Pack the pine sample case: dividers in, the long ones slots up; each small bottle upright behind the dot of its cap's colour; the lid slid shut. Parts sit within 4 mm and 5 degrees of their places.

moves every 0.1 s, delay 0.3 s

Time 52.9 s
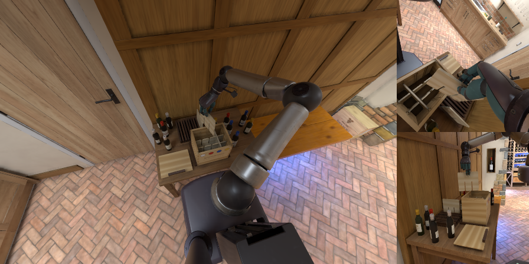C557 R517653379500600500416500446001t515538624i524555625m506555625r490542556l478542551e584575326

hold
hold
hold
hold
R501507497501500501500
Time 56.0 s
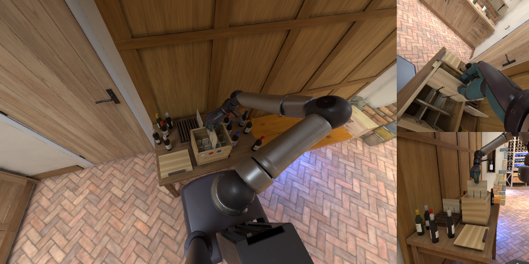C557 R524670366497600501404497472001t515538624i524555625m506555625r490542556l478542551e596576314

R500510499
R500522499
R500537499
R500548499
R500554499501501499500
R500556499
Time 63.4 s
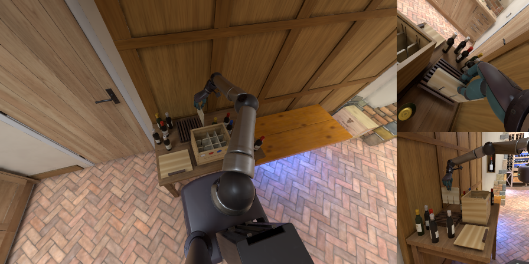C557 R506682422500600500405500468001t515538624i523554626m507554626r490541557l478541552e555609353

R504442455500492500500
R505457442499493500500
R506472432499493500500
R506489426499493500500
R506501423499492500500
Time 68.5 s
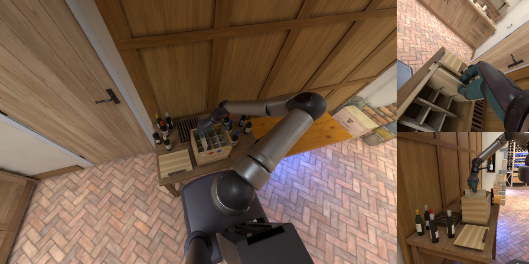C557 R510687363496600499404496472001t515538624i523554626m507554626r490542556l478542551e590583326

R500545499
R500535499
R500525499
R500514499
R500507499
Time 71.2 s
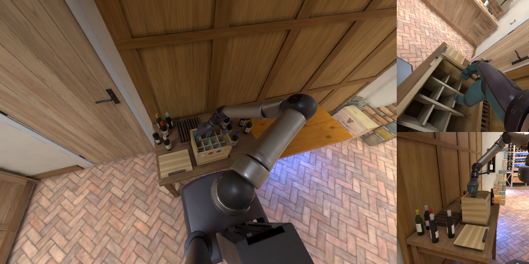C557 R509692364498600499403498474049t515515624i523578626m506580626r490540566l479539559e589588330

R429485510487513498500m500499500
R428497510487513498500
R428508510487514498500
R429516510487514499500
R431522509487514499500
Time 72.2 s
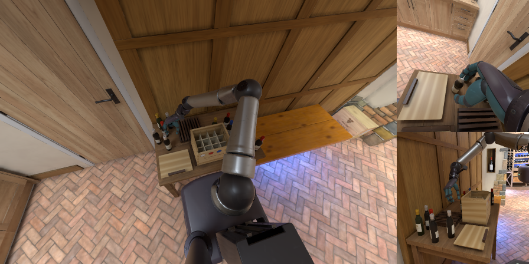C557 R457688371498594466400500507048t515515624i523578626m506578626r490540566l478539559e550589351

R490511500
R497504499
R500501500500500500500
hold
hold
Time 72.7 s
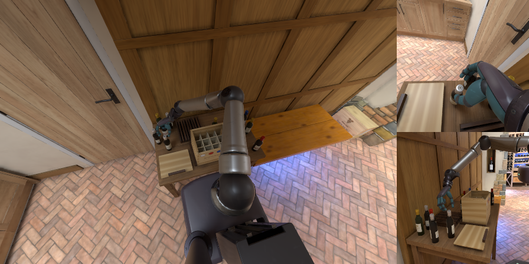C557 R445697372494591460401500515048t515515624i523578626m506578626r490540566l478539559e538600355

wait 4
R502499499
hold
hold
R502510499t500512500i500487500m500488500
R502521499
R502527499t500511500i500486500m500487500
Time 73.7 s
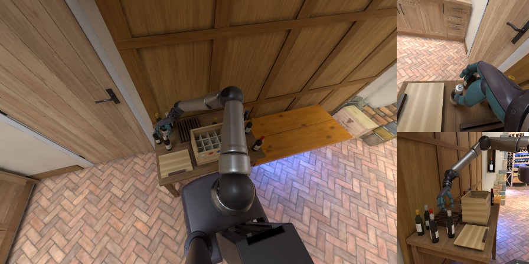C557 R445697373494591460401500515048t515515624i523578626m506578626r490540566l478539559e538600355

R501524500t500511500m500489500
R501515500t500509500m500494500
Rt500499500i500497499m500499499
R501504498t501509497i499491497m500494497r500500499l500500499
R501502498t502520492i498486495m500489495r500500497l501500497
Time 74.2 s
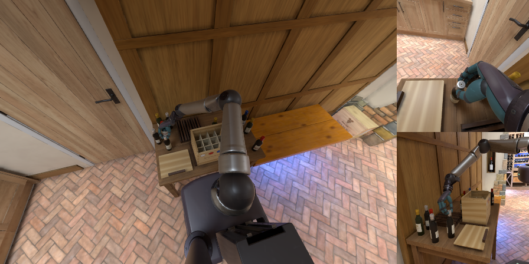C557 R445705373494591460401500515019t515529625i524563626m506563626r490540566l478539559e537605356

Rt503530487i497483494m499486494
Ri497484494r500500497l501501497
Rt504529488i497483494m499485494r500500497l501501498
Rl501500498
R502499499m500485493r500500497l500500498
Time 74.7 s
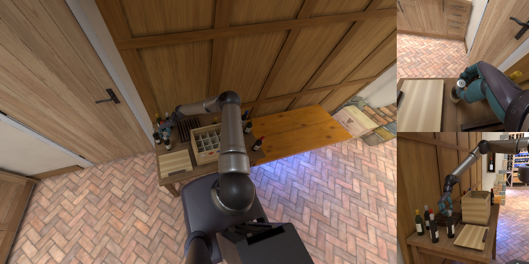C557 R445706373494591460401500515016t514531624i524561625m506561625r490540563l479539557e537607356

R502491499
R504481498r500501497l500500498
R508465497500501500500
R514451494500502501500r500501498l500501498
R522440492500504501500
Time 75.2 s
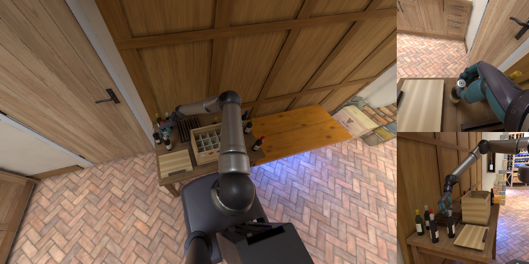C557 R445705373494591460401500515015t514531624i524561626m506561625r490540559l479540554e537606356

R528437490500507500500
R532436488500508500500t506529488r500501499l500501499
R533436487499510500500
R534437487499510500500
R535437486499510500500r499501499
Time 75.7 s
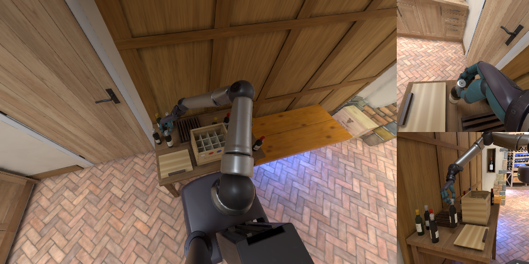C557 R452686370492592461402500520015t514531624i524561626m506561625r490541557l478541551e545591352

R538440486500510500500
R541443484500510500500
R546449482499510500500
R551455480499510500500
R557464478499510500500
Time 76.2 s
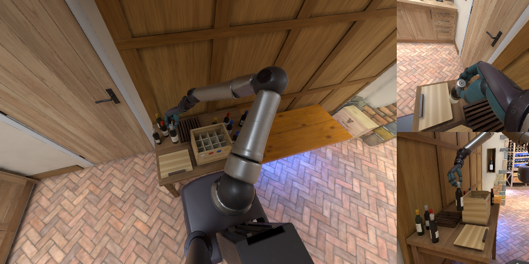C557 R465661366486592462406499533015t514531624i524561626m506561625r490542556l478542551e559569339

R561473476499510500500
R564485475499510500500
R564495475499509500500e535490445
R560503477499508500500
R553508479500506500500t507529488i496482493r500501500
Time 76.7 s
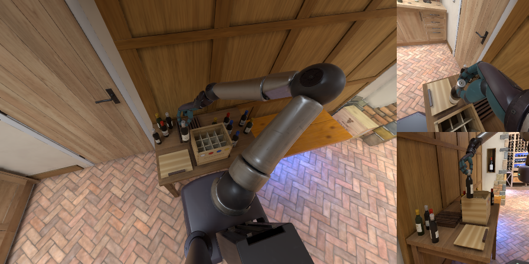C557 R486646358481591464411499546015t514531624i524561626m506561625r490542556l478542551e573554316

R541509484
R528507488
R516504493
hold
hold
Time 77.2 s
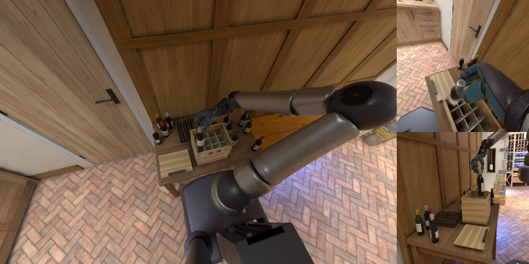C557 R507648350477591466416499555016t516531624i523562626m506560625r490543556l478542551e585552298

hold
Rt503529488
hold
hold
hold
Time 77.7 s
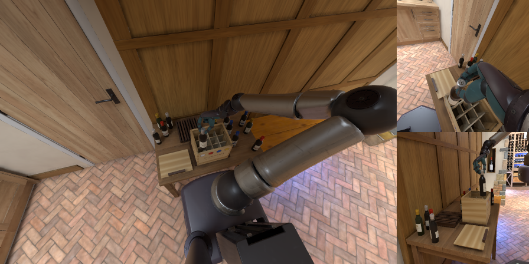C557 R510649349477591466416499555016t517530624i523562626m506560625r490543556l478542551e587553295

R499499499
hold
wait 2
R496509503
R493520505
R492532503
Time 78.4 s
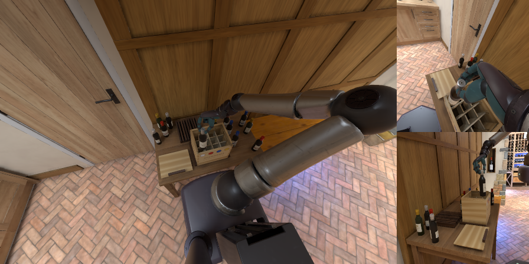C557 R509649349477591466416499555016t516531624i523562626m506560625r490543556l478542551e587553295

R493538499
R495536495t502529489
R497530494
R499522495
R500517497
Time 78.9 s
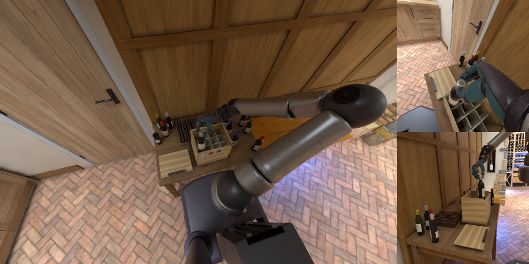C557 R507659350477591466416499555016t516531624i523562626m506560625r490543556l478542551e588558302

R500510498
R500505499i498483494m499487494
hold
Rt504528489
hold
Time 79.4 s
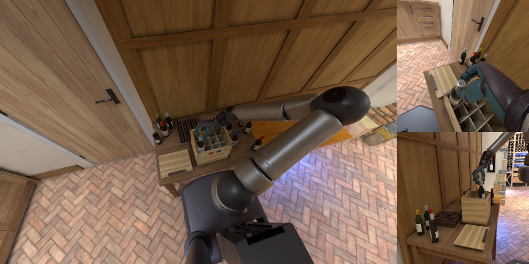C557 R506668349477591466416499555016t514530624i523561626m506561625r490543556l478542551e590563308

Rt504526490i497484493m501488494
R500500499t504525491
R500510499i498484494m500489495
R501523499500500499500t504526490m499488494
R502539499
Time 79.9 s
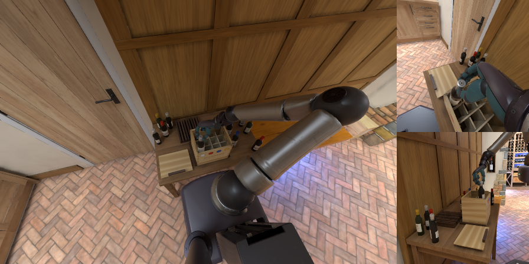C557 R507668349477591466416500555015t514530624i523561626m506561625r490543556l478542551e590564309

R503551499
R503558498
R503560498
R503557498
R502550498
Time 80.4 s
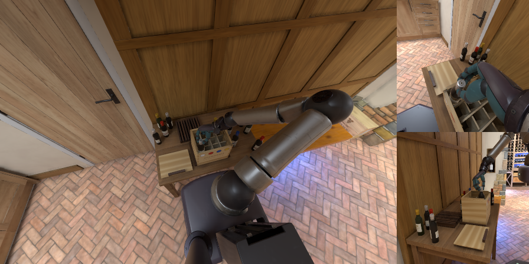C557 R507681349478591466416500555015t514531624i525561626m506561625r490543556l478542551e592571314

R501539498
R501528498t505527489i496484493
R500516498
hold
hold
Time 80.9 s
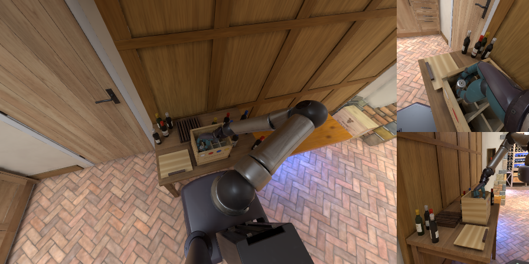C557 R508701349478591466416500555015t514531624i525561626m506561625r490543556l478542551e595589323

Rt506529488i496483493m500487494
hold
Rt506530488
R500502500t504523492i497487495m500490496
R500501499t501508498i499495499m500497499
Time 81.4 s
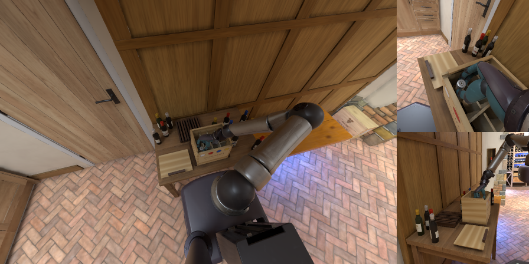C557 R508704349478591466416500554015t515530624i524560625m506560625r490543556l478542551e596593325

R501501499t500499500i500501500m500501500
Rt500497500i500503500m500503500
Rt500496500i500504500m500504500
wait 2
Ri500504500
Rt500497500
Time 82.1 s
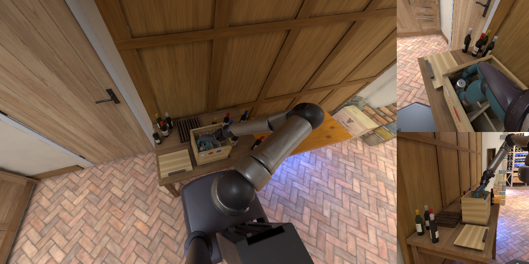C557 R508704349478591466416500555020t515527624i524562626m506563625r490543556l478542551e596593324

R500499500t500491500i500512500m500506500r500499502l500499501
R501490502t500482500i501521499m500513500r500497503l500499504
R502478504t501479500i500524499m500512500r500498506l500499503
R503464507t501478500i500526499m500508500r500500505l501499505
R500456508t502483500i499520500r500500503
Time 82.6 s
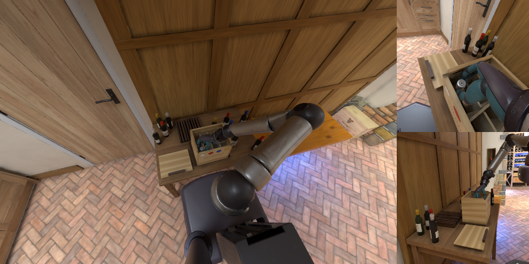C557 R508704349478591466416500554022t515528623i524562624m506568625r490542557l478541551e596593324

R484457512500504500500t501488500i500514500r500500502l500500503
R465462516500508500500t501503501i501499501m500498500r500499504l501499503
R449470519500515500500t501523499i501487501m500492498r500500501l501500501
R443476520500520500500t502537494i500477499m499486496r500500498l501500498
R442480520500524500500t499502501i501496501m500503501r500500501l500500501
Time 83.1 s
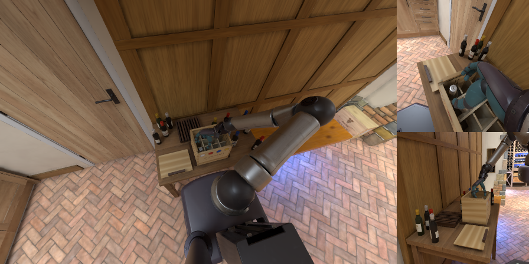C557 R507691353477591467417500556065t516504623i522590624m506578625r490541563l478540557e594583321

R442484519500525500500t499490502i501503501m500508502
R442489520501526500500r500500502l500500502
R441493520501526500500r500500501l500500501
R440498520501526500500
R440502520501526500500e428495527
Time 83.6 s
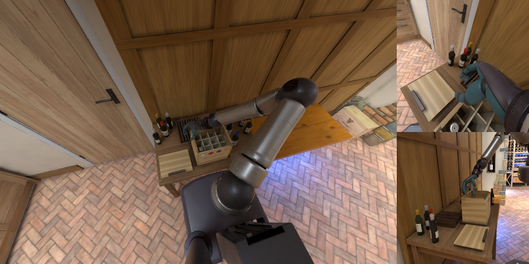C557 R485682362469591473436501577044t515518625i524578626m506577625r490540565l479539559e579573330

R440507520501526500500e426503526
R441510520501527500500e425509523
R442513519501527500500e425514520
R442515519501526500500e425519516
R442517518501526499500e426524513
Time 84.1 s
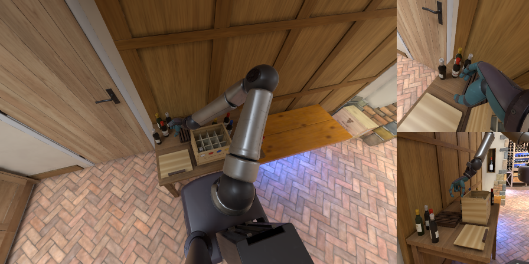C557 R462683371462591486467501594048t515515625i524578626m506578625r490540566l478539560e552569341

R442519518500526499500
R442520518500525500500
R444520518500523500500
R453522515501518500500
R465522511501512500500
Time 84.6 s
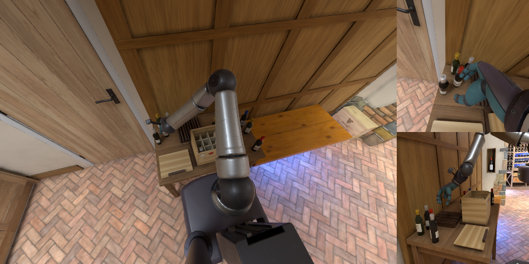C557 R439689380460592500502500600048t515515625i524578626m506578625r490540566l478539560e524577348

R480517507
hold
hold
hold
R501499499500500500500
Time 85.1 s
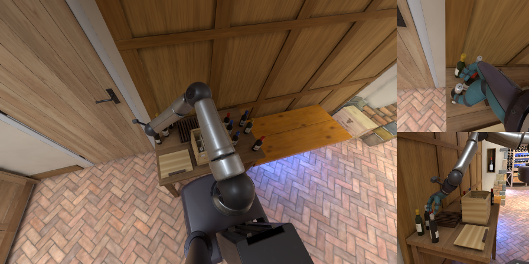C557 R423698385461592509522500598048t515515625i524578626m506578625r490540566l478539560e504589348

hold
R501499499
R501501499t500508500i500493500m500494500
R502509499t500514500i500487500m500488500
R503519499500501501500t500513500i500487500m500488500
R503523499t500512500i500487500m500488500
R502521499t500505500i500493500
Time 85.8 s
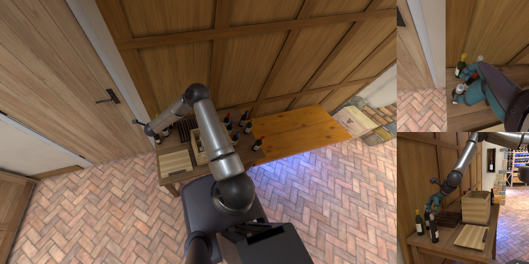C557 R423699385461592509522500598041t515519625i524575626m506575625r490540566l478539560e503591348

R501514499t500501500m500498500
Rt500511496i499494498m500496498r500500499l501500499
Rt502523491i498490496m500491495r500500497l501500497
Rt503531487i497485494m499486494
Rt503529488m499486494r500500497l501500497
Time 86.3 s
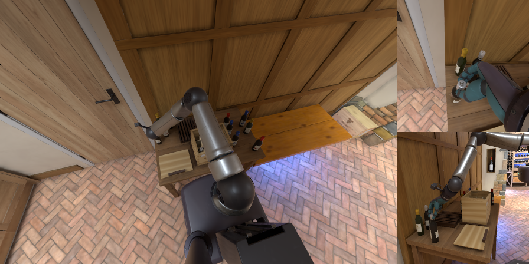C557 R423706385461591509523500597019t516529625i524562626m506564626r490540566l478539560e501596349

Rt503529488i497484494m499485494r500500497l501500497
hold
R502500499r500500497l500500498
R502499499r500501497l500500498
R503491499
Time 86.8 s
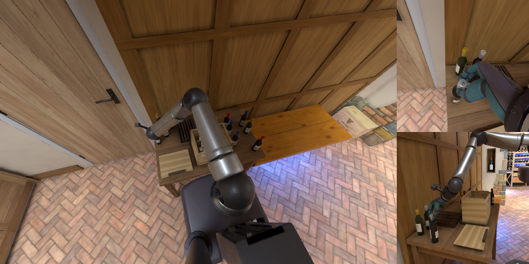C557 R423706385461591509523500597015t516532624i525561625m505563625r490540561l479539555e501597349

R504481499e508488500
R510465498t502526490i497486495m500487495r500501498l500501499
R517451498t502527489m500486494
R526443496500502500500t503529487i497485494m500485493l500501499
R533439494500504500500r499501499l500501499
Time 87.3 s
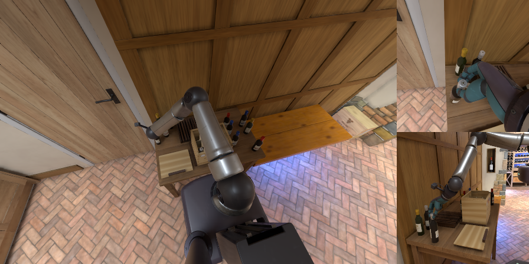C557 R424704385461591509523500597015t516532624i525561625m505563625r490541558l479539553e502595349

R537438493500506500500t503529488
R539438492500507500500e535449481
R540439493500507500500
R541440493500507500500
R542441493500507500500
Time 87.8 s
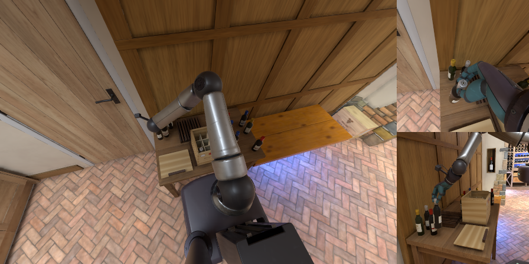C557 R434682384461591511527500596014t515533624i525560625m505564625r490542556l478541551e512577345

R544443492500508500500
R548447491500508500500
R553452490500508500500
R558460490500507500500
R562467489500507500500e536465451
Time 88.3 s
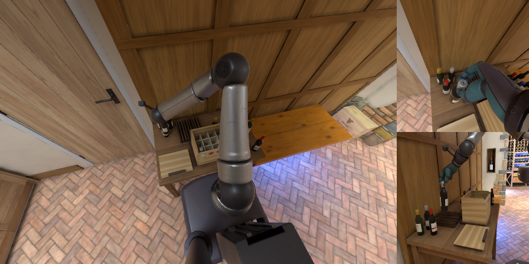C557 R450659381462591515537500593014t515533624i525560625m505564625r490542556l478541551e526557335

R566477489500507500500
R568486488500507500500
R570495488499507500500
R569503488499507500500
R564508489500506500500
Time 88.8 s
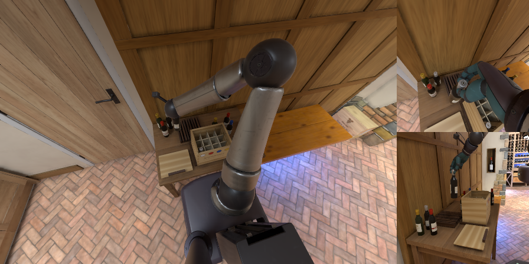C557 R473645378463591519546500589014t515533624i525560625m505564625r490542556l478541551e539542316

R556511490500505500500
R543510492
R531507494
R518504496
R509501497
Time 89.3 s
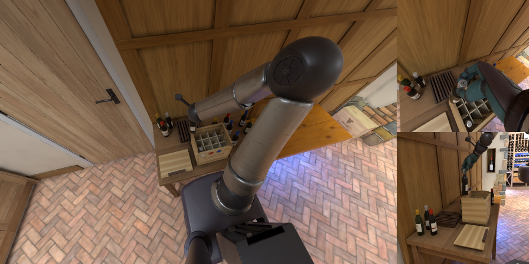C557 R497647374465591522553500585014t515533624i525560625m505564625r490542556l478541551e546535301

R504500498500500499500
hold
Rt504528488i496484494m500484493r500501499l500501499
hold
hold
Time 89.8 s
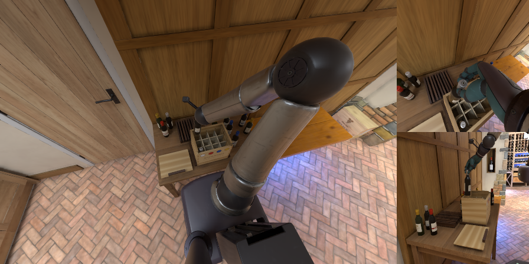C557 R503649373465591522554500584014t515533624i525560625m505564625r490542556l478541551e547534298

hold
R501498499
hold
hold
R502509499
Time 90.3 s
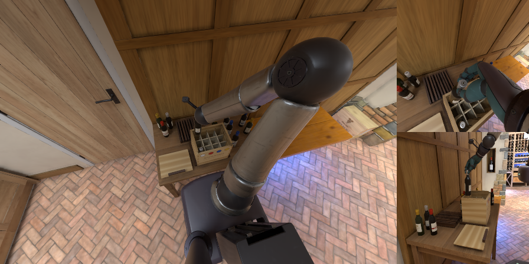C557 R503649373466592522554500584014t515532624i525560625m505563625r490543556l478542550e547534298

R501520499e514515530
R498533501e518526548
R495538503
R494536503
R495530501
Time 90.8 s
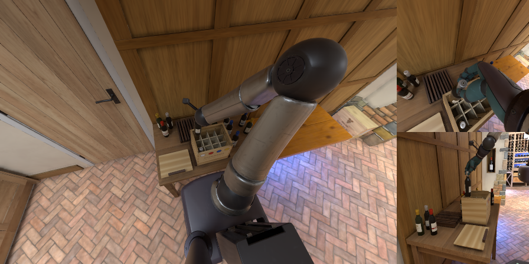C557 R503653373466592522554500584014t515532624i525560625m505563625r490543556l478542550e549536302

R497523499
R499517498
R500510499
R501505499
hold
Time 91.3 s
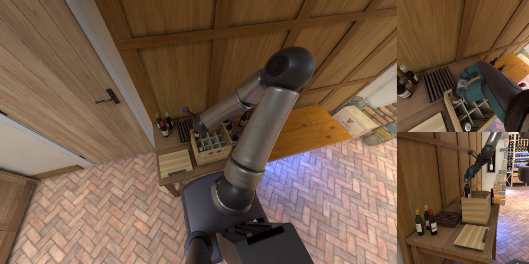C557 R501666374466592521554500584014t515532624i525560625m505563625r490543556l478542550e553547319

hold
hold
R501510499
R500524499
R500540498500501501500
R500552498501501501500e506555548
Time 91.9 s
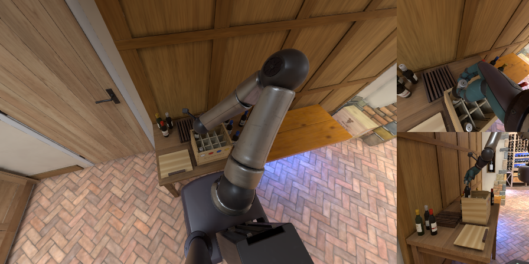C557 R501668374466591522554500584014t515532624i525560625m505563625r490543556l478542550e554550323

R500558497e504563549
R500561497e502566545
R500557497e499562537
R500551497e497555529
R500540498e497543521
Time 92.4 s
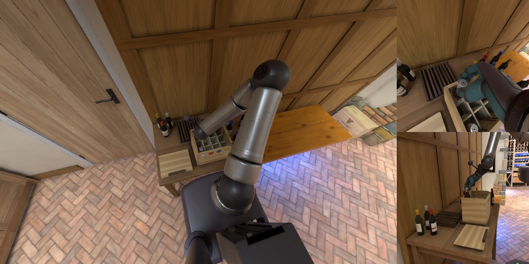C557 R501683374466591522554500584014t515532624i525560625m505563625r490543556l478542550e555565337

R500529498e497531514
Re499518507
R500507498
R501502498
hold
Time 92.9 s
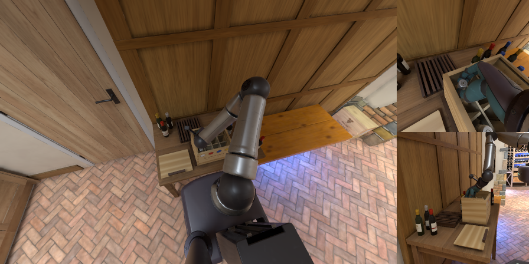C557 R501703374465591523554500584014t515532624i525560625m505563625r490543556l478542550e555585348

hold
R501502498499500500500t502522492i497487495m500488495
R500502498t501508498i499496499m500496499
Rt500499500i500501500m500501500
Rt500497500i500503500m500503500
Rt500496500i500504500m500504500
R500501498
Ri500505500
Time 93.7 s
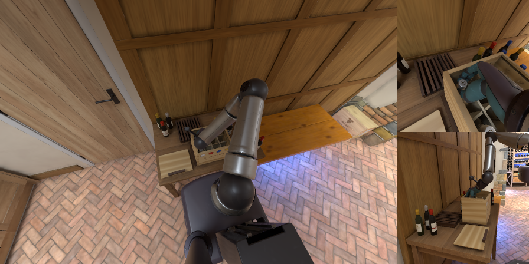C557 R501704374465591523554500584017t516531624i525561626m505564625r490543556l478542550e554587349

Rt501495500m500499500
R501499498t501489500i500512500m500502500r500499501l500499501
R502491498t501480500i500521500m500509500r500499502l501497503
R505479497t502477501i499524500m501510500r500498506l500499504
R509465496t503474501i498525500m501507500r500499504l501499506
R511456497t505477501i499523500r500497504l501499505
R520460509499499499500t505484500r500498503l500500503
